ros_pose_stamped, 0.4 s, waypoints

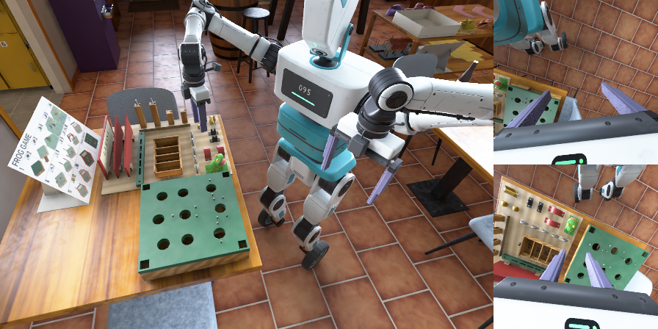R 411 -235 314, 0 0 -100, 21 98 0, 51. L 319 304 419, 0 0 -100, 0 100 0, 128. Base. Camera 807 465 939, -46 -51 -73, -76 65 2
right_pose: {position: {x: 0.4113, y: -0.2346, z: 0.3141}, orientation: {x: -0.103, y: -0.995, z: -0.001, w: 0.002}}
right_gripper: {position: 0.0507}
left_pose: {position: {x: 0.3190, y: 0.3036, z: 0.4186}, orientation: {x: 0.000, y: 1.000, z: -0.001, w: 0.000}}
left_gripper: {position: 0.1280}
base: {forward: 0.0000, left: 0.0000, turn_left: 0.000}

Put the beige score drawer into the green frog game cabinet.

right_pose: {position: {x: 0.4285, y: -0.3290, z: 0.2420}, orientation: {x: -0.150, y: -0.989, z: -0.002, w: -0.001}}
right_gripper: {position: 0.0317}
left_pose: {position: {x: 0.3190, y: 0.3037, z: 0.4184}, orientation: {x: 0.000, y: 1.000, z: 0.000, w: 0.000}}
